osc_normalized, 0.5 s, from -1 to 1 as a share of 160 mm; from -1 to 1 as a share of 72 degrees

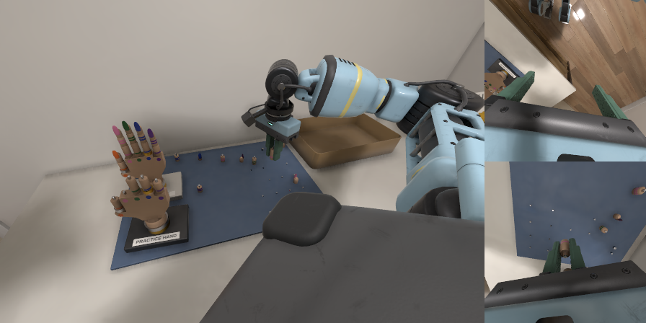R 380 -478 138, 0 -1 -100, 98 -22 0, 16. L 322 173 367, 0 0 -100, 0 100 0, 110. Base. Head -52 40. Camera 177 -67 487, 47 -61 -64, -79 -61 0

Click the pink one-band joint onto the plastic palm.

[0.290, 0.589, 0.315, -0.003, 0.001, -0.017, 1.00, 0.000, 0.000, 0.000, 0.000, 0.000, 0.000, -1.00, 0.000, 0.000, 0.000, 0.000, 0.000]
